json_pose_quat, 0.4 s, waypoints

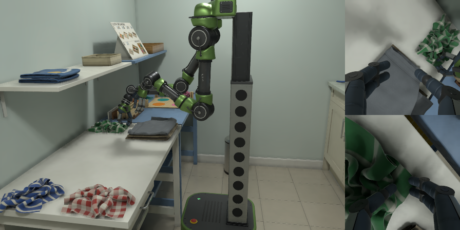R 660 -102 817, 0 0 -100, -64 -77 0, 22, tips 0 -19 144, 12 19 146, -12 19 146. L 504 91 987, 38 0 -93, 57 -79 23, 46, tips 0 32 146, 12 -31 147, -12 -31 147. Base. Camera -92 1789 1451, 21 -94 -28, -98 -21 -3
{"right": {"position": [0.660, -0.102, 0.817], "rotation": [0.001, -0.940, 0.341, 0.000], "gripper": 0.022, "thumb": [0.000, -0.019, 0.144], "index": [0.012, 0.019, 0.146], "middle": [-0.012, 0.019, 0.146]}, "left": {"position": [0.504, 0.091, 0.987], "rotation": [0.064, 0.929, 0.318, 0.180], "gripper": 0.046, "thumb": [0.000, 0.032, 0.146], "index": [0.012, -0.031, 0.147], "middle": [-0.012, -0.031, 0.147]}, "base": [0.000, 0.000, 0.000]}

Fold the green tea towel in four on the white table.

{"right": {"position": [0.659, -0.102, 0.814], "rotation": [0.000, -0.940, 0.341, -0.002], "gripper": 0.000, "thumb": [0.000, 0.006, 0.133], "index": [0.012, -0.002, 0.138], "middle": [-0.012, -0.002, 0.138]}, "left": {"position": [0.505, 0.091, 0.986], "rotation": [0.064, 0.928, 0.317, 0.182]}, "base": [-0.001, 0.000, 0.000]}
